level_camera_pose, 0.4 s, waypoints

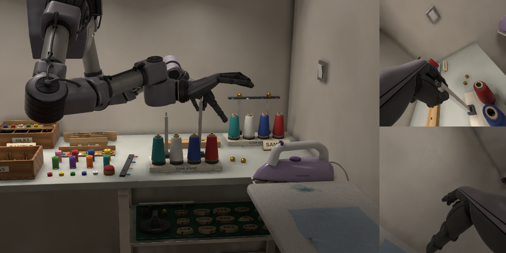R 131 285 1313, 82 57 -10, 57 -81 10, 96, tips 15 -12 123, 26 105 124, 5 106 125, -16 106 122, -40 102 103. L 46 459 1988, 11 99 5, -91 12 -41, 2, tips 14 -37 124, 21 -59 126, 5 -49 123, -12 -43 55, -28 -40 51. Base. Camera 704, 0 26 96, 100 -1 0
R533571578582557490557419510096t500500500i500500500m500500500r500500500l500500500 L511615747511599505409512459002t500500500i500500500m500500500r500500500l500500500 B500500500

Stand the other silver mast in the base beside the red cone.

R533571578582557490558419510096 L512619748514599503410514459000t503482493i499516493m500501499l500501501
